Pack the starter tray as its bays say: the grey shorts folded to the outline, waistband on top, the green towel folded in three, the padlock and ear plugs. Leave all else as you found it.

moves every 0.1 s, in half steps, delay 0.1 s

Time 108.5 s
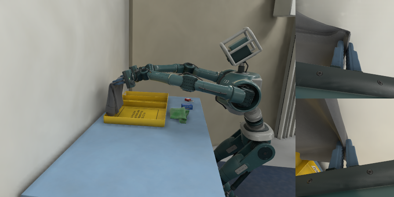C515 R454576672406532514469405505007e576559689 L447576618406531514469405505007e559561566

L499500502499500502500
hold
hold
hold
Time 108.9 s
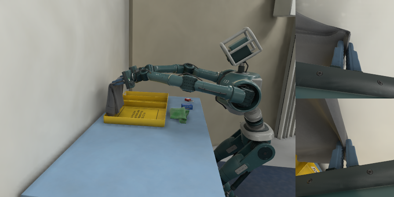C515 R453576672406531514469405505007e576560688 L447576618406531514470405505007e559561567

hold
hold
hold
hold
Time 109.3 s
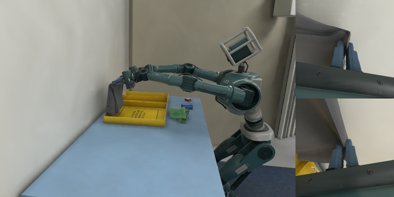C515 R453576672406531514469405505007e576560688 L447576619406531514470405505007e559561567

hold
hold
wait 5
R502500501
R504502500500500500500 L503502499501500498500
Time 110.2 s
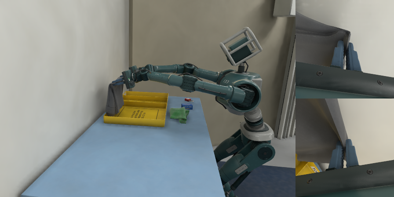C515 R453576672406531514469405505007e576560688 L447576618406531514470405505007e559561567

R507506499499500497500 L505506498500500496500
R509510500498500495500 L508510497498500495500
R512516499499500493500 L512514499499500493500
R514520498500500491500 L514518498500500491500
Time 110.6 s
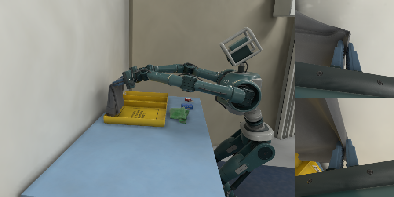C515 R454577672407533514467406505007e576559690 L448577618407534514467406505007e559561566

R519524498499500488500 L517524497499500488500e503490488
R521526497498500486500 L520528496498500486500e503490490
R526530497499500484500 L524530496496500485500e500498487
R529534496497500483500 L527532495497500483500e499502484
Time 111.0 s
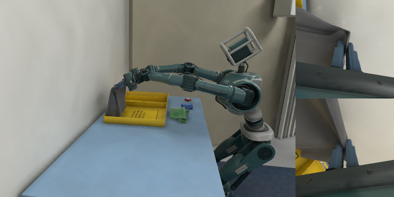C515 R458582671410541514459409506007e577559692 L452582618410542514459409506007e559560563

R530536497497500483500 L529536496497500483500e501500485
R530536497497500483500 L530538497497500483500
R531536495497500483500 L530538497497500483500
R533536496497500483500 L533536496499498484500
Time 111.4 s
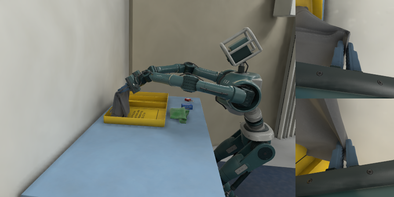C515 R464590671416552513448415508007e578558696 L458590617416552513448415508007e559560560

R535538497498498481500 L535538497497500483500
R535538497498500481500 L535538497497500483500
R536538495497500483500 L534538494498500481500
R536538495497500483500e505496513 L536538495498500481500
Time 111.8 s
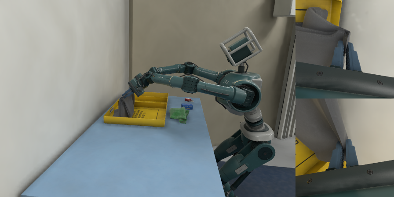C515 R471598670423563512438422509007e579559700 L465597616423562512438422509007e559561557

R535538497497500483500 L536538495497500483500
R535534497499500484500 L535536497497500483500
R535536497498500481500 L535536497497500483500
R535534497498500481500 L535532497497500483500
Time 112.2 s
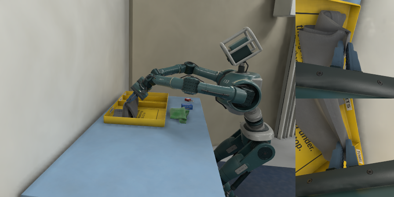C515 R479606669431572510429430511007e580558703 L472606615431572511429430510007e559562554

R533532496497500483500 L533532496497500483500
R533532496497500483500 L534532494498500481500
R535532497497500483500 L534532494498500481500
R535530497497500483500 L533530496497500483500e501498498
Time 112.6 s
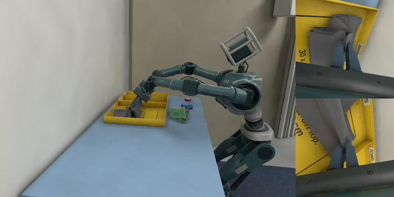C515 R486613668441580509421440512007e581560705 L480612615441580509421440512007e559563552

R535530497497500483500 L535530497497500483500
R535530497498500481500 L537530498497500483500
R536528495498500481500 L536530495497500483500
R537528493497500483500 L536530495497500483500
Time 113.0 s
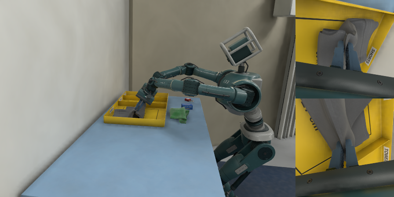C515 R493619667451587507414451513007e581561706 L487619614451587508414451513007e559564551

R537528496497500483500 L538528494497500483500
R539528497497500483500 L540526495497500483500
R540526495499500484500 L540524495497500483500
R539524497499500484500 L537524496497500483500
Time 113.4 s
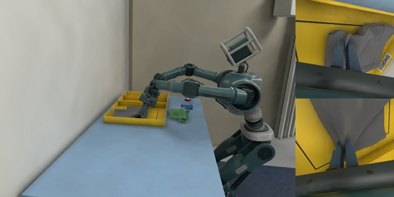C515 R501625666462592506409462514006e581563708 L495625613462592506409462514007e559566550

R535520497498500486500 L535522497498500486500
R530516497497500488500 L530518497499500488500
R524512496498500490500 L524512496498500490500
R519510498499500493500 L519510498497500492500
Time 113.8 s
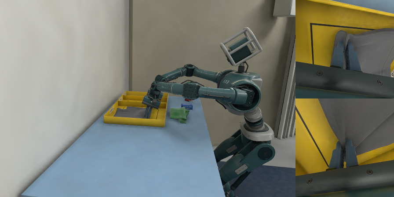C515 R509629665471596504405471514006e582564710 L503629612472596505405471514006e559567548

R513508500500500496500 L512508497498500495500
R509506500 L507506499
R503502499501500498500 L503502499501500498500
hold
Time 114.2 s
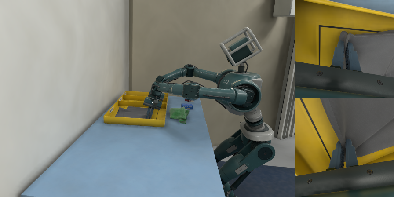C515 R512631665475597504404474515006e582564711 L506631612475597504404475514006e559568548

R500500500
hold
L503502499
R505502503499500497500 L508504502498500499500e501490503
R512504503 L513506502e501490503
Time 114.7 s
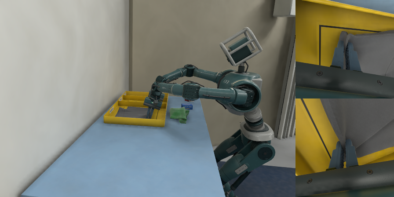C515 R512631665475597504404475514006e582564710 L506631612476597504404475514006e559568548

R514504502e505494509 L515504501e501498498
R513502500e504494506 L514504498
Re503494504 L510502498
hold
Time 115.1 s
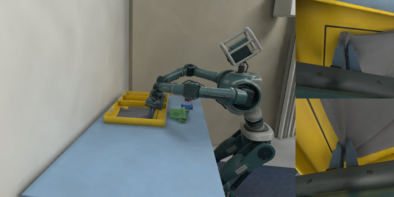C515 R515631665476597504404476514006e583564712 L509631612476597504404476514006e560567547

hold
R502502501
hold
R500502500500500500509 L500502500499500497508
R500500500
R502500501499500497522 L501500498501500498521
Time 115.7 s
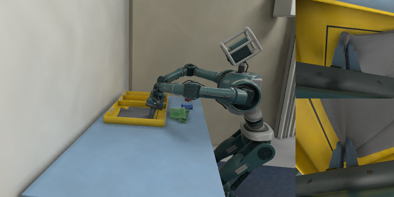C515 R515632665476597504404476515008e583564712 L509631612476597503404476514009e560567547

R504496500 L500496500
R503494499500500500516 L502494501500500500517
R503492499 L504492502
R504490500500500500506 L504490500500500500506
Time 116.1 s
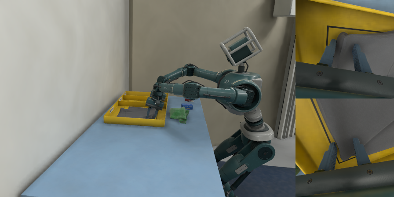C515 R516631665477597503404477515039e583563712 L509631612477597504404477514039e560567547

R507490499 L505490498
R508488497 L510488498
R514480498499498497500 L514480498499500497500
R519468498499498493505 L520470496499500493505
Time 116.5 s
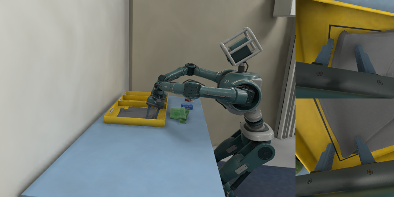C515 R517629665477597503404477515045e584562713 L511629612477597504404477514045e560566546

R521454499500500491500 L521454497498500490500
R520442496498500490505 L520442496498500490505
R519430498499500488500 L516428499499500488500e505464507
R512420497498500486514 L508422497498500486513
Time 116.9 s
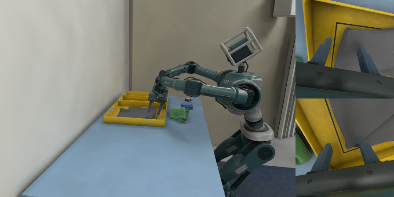C515 R521620664482598502403482514055e585558714 L515620611483598503403482515055e561562545

R501420489499500488500 L483420494497500488500
R491424482498500490519 L454424489498500490518
R486424478500500491500 L441426489498500490500
R485426480500500491517 L441428489497500492518
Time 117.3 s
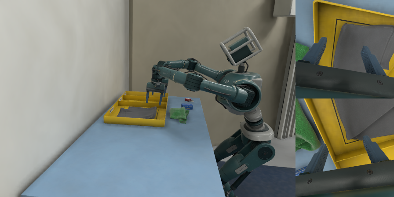C515 R521603663491600501402490515078e585552709 L511603610491600501402491515077e561555550

R487434481499500493500 L447436490498500495500
R488446483498500495500 L454446489500498496500
R489454486500500496510 L460454492500498496509
R492462489500500496500 L469464494500500496500
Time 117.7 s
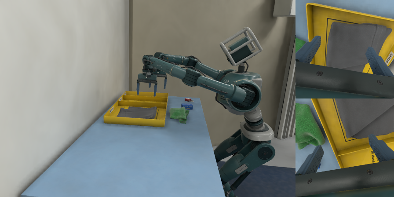C515 R519589658496600500401496515095e582547699 L500589607497600501401497515095e561552566

R493468492 L484478497e518504597
R493470492499500497500 Le512504554
R495478493
L497500496
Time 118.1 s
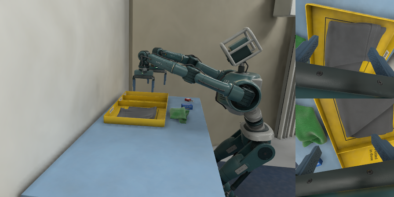C515 R517582657499600500401499515105e581545691 L496584607499600501401499515104e564552584

hold
hold
R503502499500498500505 L502500501500500500506e497498488
R507502499500496500500 L504500500e493494468
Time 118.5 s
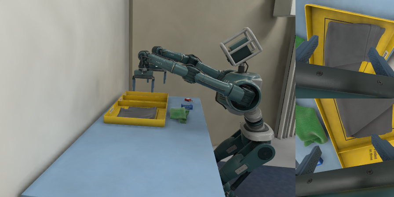C515 R517580656499600500401499515105e581545690 L495584606498600501401498515104e564552583

R512502499500492500500 L508502497
R518504500500486500500 L513504495
R525506499500482500500 L521506497
R529506499500478500500 L526506497503500499500
